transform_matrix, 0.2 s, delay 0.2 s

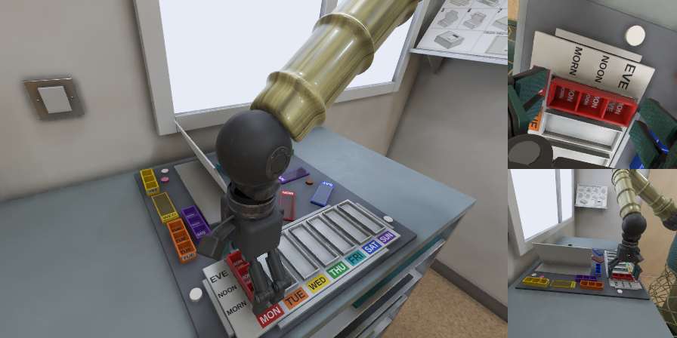R 602 35 39, 0 0 -100, 95 -30 0, 105. Base. Camera 447 229 398, 52 -67 -53, -77 -64 4
matrix: 0.302 0.953 0.002 0.602 0.953 -0.302 0.004 0.035 0.004 0.000 -1.000 0.039; gripper: 0.105
base: 0.000 0.000 0.000

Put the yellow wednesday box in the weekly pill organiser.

matrix: 0.302 0.953 0.000 0.608 0.953 -0.302 0.005 0.035 0.005 -0.001 -1.000 0.045
